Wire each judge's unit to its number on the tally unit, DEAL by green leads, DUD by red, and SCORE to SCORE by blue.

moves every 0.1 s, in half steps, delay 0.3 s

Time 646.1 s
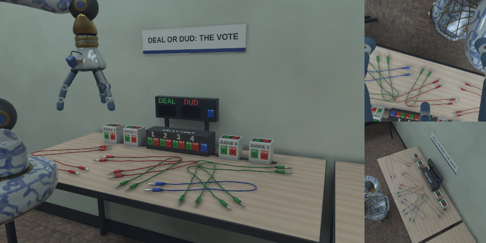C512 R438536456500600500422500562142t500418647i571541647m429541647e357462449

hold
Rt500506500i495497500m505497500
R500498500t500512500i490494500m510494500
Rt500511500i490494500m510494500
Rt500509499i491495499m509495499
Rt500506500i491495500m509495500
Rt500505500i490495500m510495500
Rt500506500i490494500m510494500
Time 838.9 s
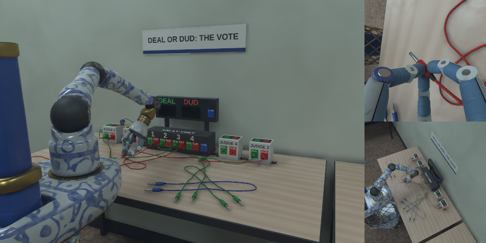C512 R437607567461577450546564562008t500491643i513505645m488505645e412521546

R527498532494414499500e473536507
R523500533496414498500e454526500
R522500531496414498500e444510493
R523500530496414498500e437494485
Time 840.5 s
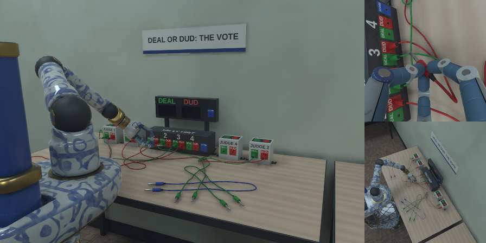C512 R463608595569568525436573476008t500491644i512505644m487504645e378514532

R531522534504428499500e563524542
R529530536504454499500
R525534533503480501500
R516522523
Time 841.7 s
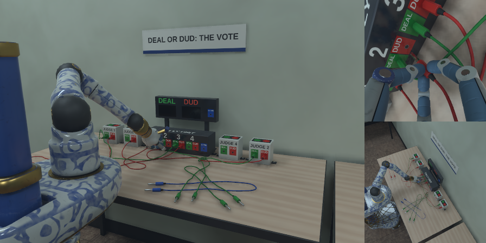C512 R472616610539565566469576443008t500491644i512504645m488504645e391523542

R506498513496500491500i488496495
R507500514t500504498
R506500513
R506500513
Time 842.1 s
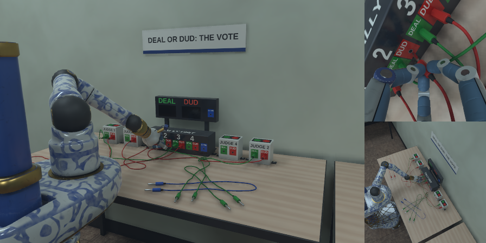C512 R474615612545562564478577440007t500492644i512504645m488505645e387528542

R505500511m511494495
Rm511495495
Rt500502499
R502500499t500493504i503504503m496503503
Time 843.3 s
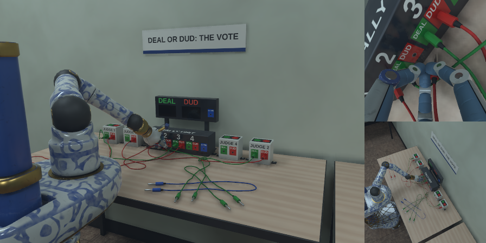C512 R474615614545562564479577440000t500493648i507504648m493504648e389528543

R484472477491508518500t500497500i503502500m496502500
R475470467489510522500t500494500i506503500m495503500
R465474456487512523500t500490500i509505500m492504501
R462482456489510522500
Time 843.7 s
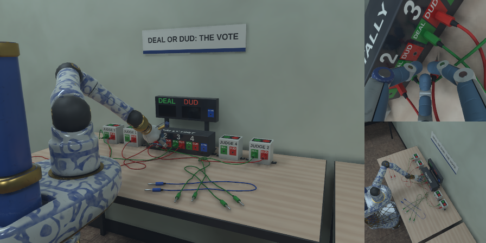C512 R473612612543567561472574439008t500488647i510506647m489506646e392521542

R477490474
R493498490496502505500m499501500
hold
hold
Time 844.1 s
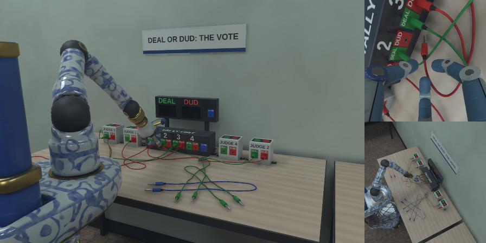C512 R466607603536577553457564436025t500479646i518510647m482510647e402499535

hold
R491498508497516502500t500501500i499499500m501499500
R484496516496532505500t500502500i497498499m503498499
R489502520495540506500t500507498i491495496m509495496
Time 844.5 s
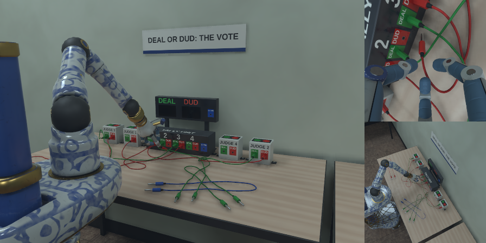C512 R466608603536578552456563436026t500479646i518511647m482510647e403498534

R499512520493538505500t500501499i498499499m502499499
R512522518495526503500t500506498i492496497m508496497
R519526516499514503500t500498501i503502502m496502502
R518524512
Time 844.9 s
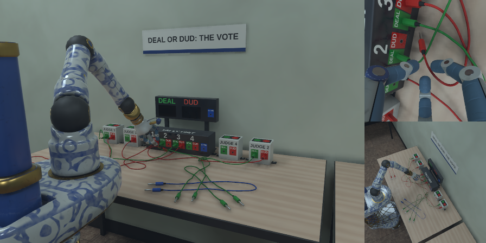C512 R464609607545581538438558448014t500483645i513507645m488507644e409498535

R512516506500502500500t500499501i502501502m498501502
R504508502t500500501
Rt500505498i493495497m508496497
R500500500t500503500i499499500m501499500
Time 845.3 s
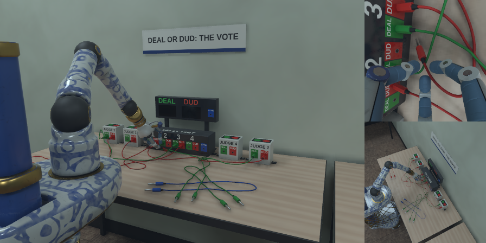C512 R467614609546582534434557452019t500482646i515509646m485508646e413503538

Rt500505498i494497497m506497497
Rt500499502i502501502m498501502
Rt500501500i498499500m501499500
Rt500505498i493496497m506496497
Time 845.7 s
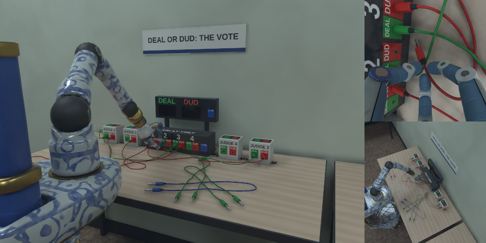C512 R467614609546582534434557452010t500486645i511506645m489506645e413503539

Rt500503500i498499501m502499501
Rt500503501i498499501m502500501
Ri498500502m502500502
Rt500503501i496498500m504498500
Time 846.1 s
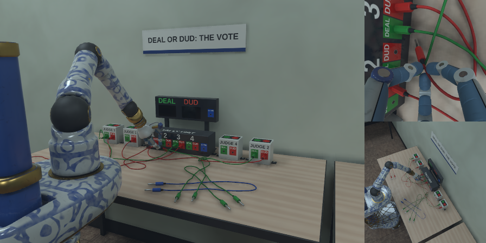C512 R467614609546582534434557452004t500490645i508504645m491504645e413503539

Rt500504500i495497500m505498500
Rt500505500i494497499m506497499
Rt500505500i493497499m507497499
Rt500506499i492496498m508496498
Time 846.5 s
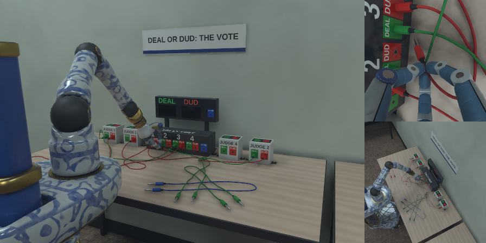C512 R467614609546582534434557452002t500492647i509504648m491504648e413503539

R500498500500498500500t500507499m508496498
R498488497t500508496i487494493m512494493
R495476493502496499500t500514492i479489487m520490487
R489464488504490495500t500519489i473485481m527486481
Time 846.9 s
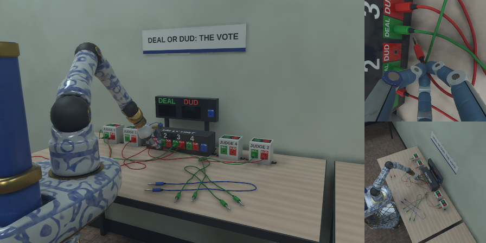C512 R467614609546582534434557451000t500494648i508503650m492503650e413503539

R480456485505484494500t500519489
R472454478507482493500
R467458469509482492500
R459472465506484491500
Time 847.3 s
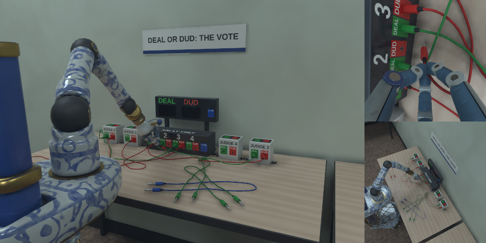C512 R465607607545580540440561448000t500495648i506504649m493504649e408497534

R460484467504486492500
R476494480
R491498494502498499500
hold
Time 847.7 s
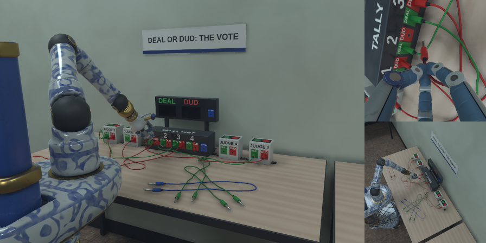C512 R457600600544575550450566444000t500495648i506504649m493504649e389496528

hold
hold
hold
R485518489502492499500
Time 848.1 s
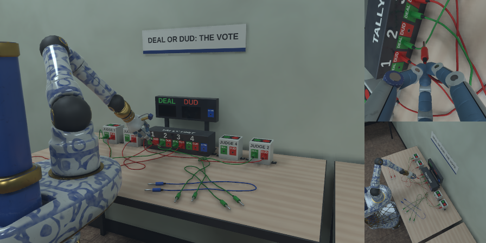C512 R456600600544574551451567444000t500495648i506504649m493504649e386497527

R470534477502486499500e444544500
R470548484505482497500e437568507
R482558491507480495500
R487558495510484493500
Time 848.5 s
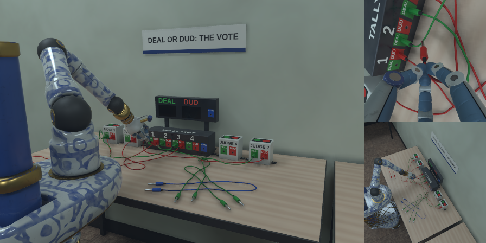C512 R453604597542574553454568442000t500495648i506504649m493504649e380502527

R487552492512490492500
R489544491512496492500
R493536490512500492500
R497528492508500494500
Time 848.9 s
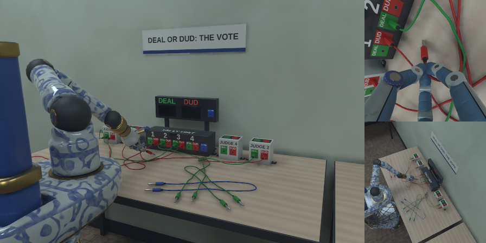C512 R449616596539568562464573442000t500495648i506504649m493504649e368523529

R498520497505500497500t500518489i475485482m525486482
R499510498t500510492i483490487m517490487
R501502497502500499500t500495497i500499494m502499494
Rt500485499i511506497m490506497
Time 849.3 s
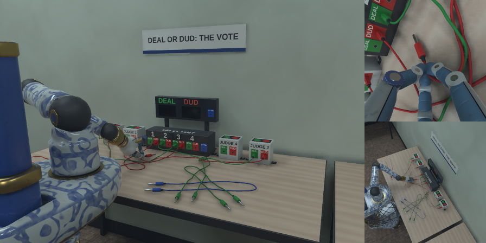C512 R448622595541562567468578447000t500495648i506504649m493504649e361536527

Rt500484500i513508498m489508498
Rt500487501i513509500m488509500
Rt500495501i507505501m494504501
Rm498501501
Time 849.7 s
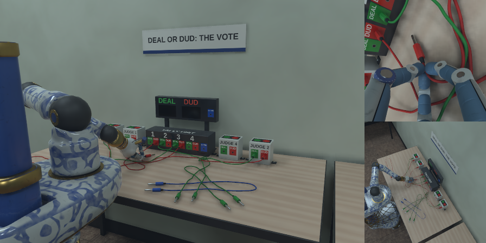C512 R448622594541562567468579447015t500483646i513507646m487507646e360537527

R500498500498502501500t500501500i501501501
R499488498492506506500m501499500
R495476493484512511500
R490462490481518515500i499500500
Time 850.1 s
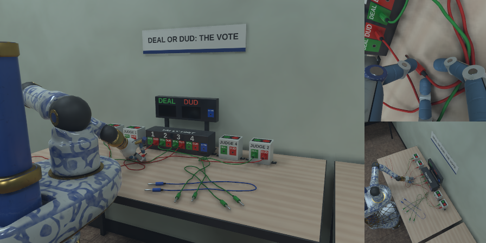C512 R448622594541562567468579447029t500478647i519511646m481511647e360537527

R485454489480520516500i499499500
R488470494484516511500
R497490499488512508500i499499500
hold
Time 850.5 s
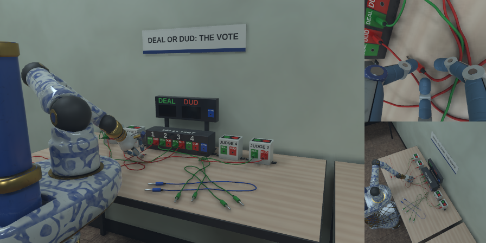C512 R446615592542574553454567443027t500479647i519511647m481510647e371512527

R500500500
hold
hold
R499500503500488500500
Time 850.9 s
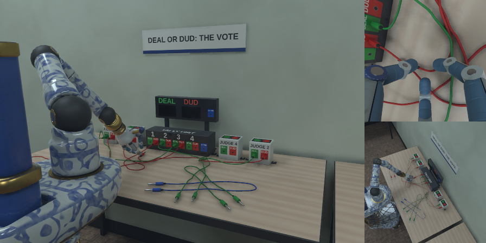C512 R446614592542578547448563442027t500479647i519511647m481510647e377505527

R497500507500474500500
R496500508500470500500
R497500507500470500500
R497498507500468500500
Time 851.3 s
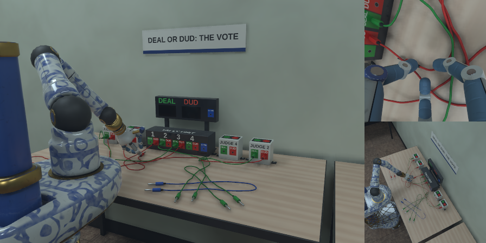C512 R445614593537578551454563437027t500479647i518511647m481510647e377506528

R498498508501468502500
R498500508501470502500
R497500507500472500500
R498500504500482500500
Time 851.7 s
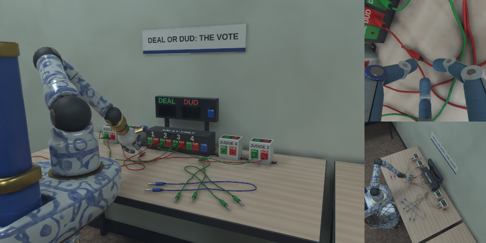C512 R444614595524578558470563428027t500479647i518511647m481510647e379507530

hold
hold
R512514506
R523530513500502500500
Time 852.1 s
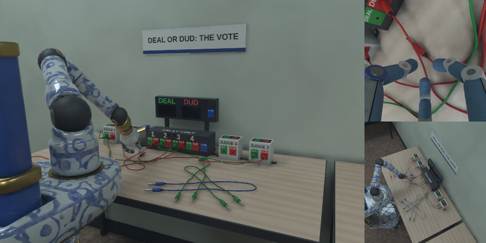C512 R443614596516578561480563425027t500479647i518511647m481510647e381508532

R517534515
R505530514
R497520514
R494512516
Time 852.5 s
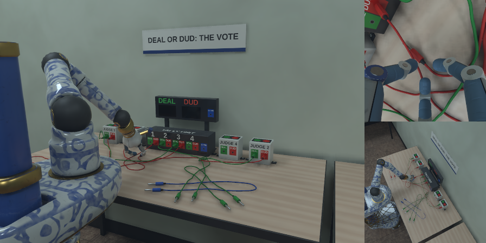C512 R446619598517578561479563425027t500479647i518511647m481510647e383513535

R494504519
R497500524
R503500525
R509500523
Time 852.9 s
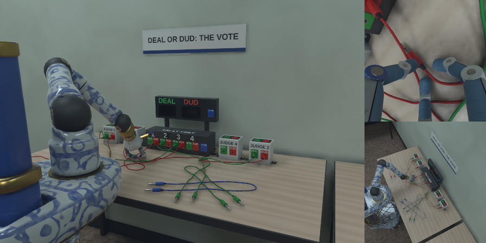C512 R445622602517578561479563425026t500479647i518510647m482510646e384516537

R510500518
R507500514
hold
R501500504
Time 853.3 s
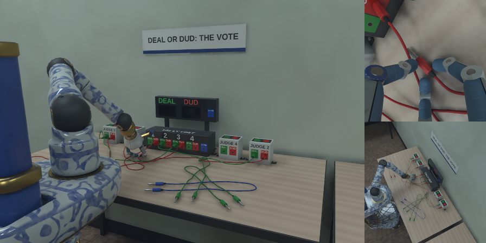C512 R446622606517578561479563425026t500479647i518510647m482510646e386516538

hold
R500500500
hold
R500506500m500501500
